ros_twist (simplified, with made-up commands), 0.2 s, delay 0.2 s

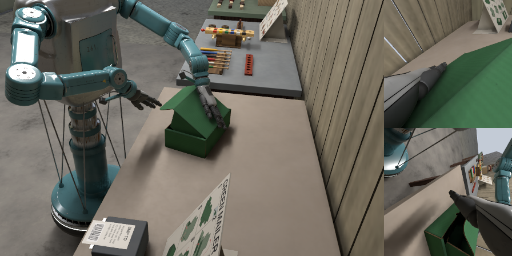R 452 -120 111, 57 -2 -82, -20 97 -16, 30, tips 56 103 75, 27 144 96, 4 154 102. L 585 29 65, -20 -33 -92, -97 21 13, 30, tips 55 -104 75, 27 -142 98, 5 -155 100. Base. Camera 1067 -1066 777, -36 77 -53, 90 44 3

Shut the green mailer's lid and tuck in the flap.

right_twist: {linear: {x: 0.055, y: 0.118, z: 0.074}, angular: {x: -0.19, y: -0.51, z: 0.80}}
right_gripper: {position: 0.031}
right_thumb: {thumb_x: 0.000, thumb_y: 0.000, thumb_z: 0.000}
right_index: {index_x: 0.000, index_y: 0.000, index_z: 0.000}
right_middle: {middle_x: 0.000, middle_y: 0.000, middle_z: 0.000}
left_twist: {linear: {x: 0.000, y: 0.000, z: 0.000}, angular: {x: 0.00, y: 0.00, z: 0.00}}
left_gripper: {position: 0.028}
left_thumb: {thumb_x: 0.000, thumb_y: 0.000, thumb_z: 0.000}
left_index: {index_x: 0.000, index_y: 0.000, index_z: 0.000}
left_middle: {middle_x: 0.001, middle_y: 0.005, middle_z: 0.003}
cmd_vel: {linear: {x: 0.000, y: 0.000}, angular: {z: 0.00}}
